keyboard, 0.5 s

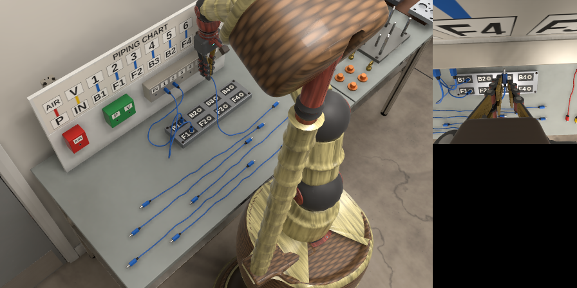R -2 1124 1081, 0 100 0, 72 0 69, 12. Base. Camera 1287, 2 83 56, 100 -2 0

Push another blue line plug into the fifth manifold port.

> d1 w1 x12
